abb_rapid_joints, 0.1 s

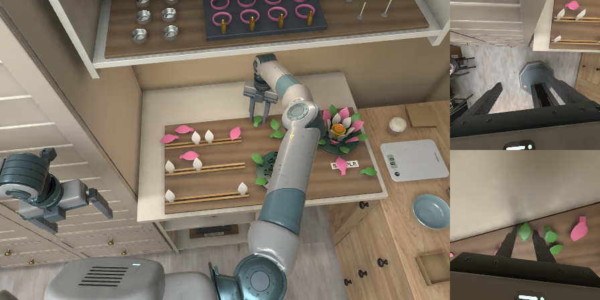R joints 93 38 -121 47 -61 80 38, 714 -462 26, -15 11 -98, -58 -82 0, 43. L joints 117 37 -77 137 -54 93 -77, 344 139 322, 0 0 -100, 0 -100 0, 128. Torso joints 720. Base. Camera -17 -174 1120, 50 -10 -86, -26 -97 -4
T_ROB_R: MoveAbsJ [93.3,38.3,-120.7,46.9,-60.7,79.6,37.6], vmax, fine, tool0;
T_ROB_R: g_MoveTo 42.9;
T_ROB_L: MoveAbsJ [117.1,37.1,-77.4,136.8,-54.3,93.0,-76.8], vmax, fine, tool0;
T_ROB_L: g_MoveTo 128.0;
Set_torso [719.8];
Set_base [0.0,0.0,0.0];

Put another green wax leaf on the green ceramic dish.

T_ROB_R: MoveAbsJ [93.3,38.4,-120.7,46.9,-60.7,79.6,37.6], vmax, fine, tool0;
T_ROB_R: g_MoveTo 39.9;
Set_base [0.0,-0.1,0.0];
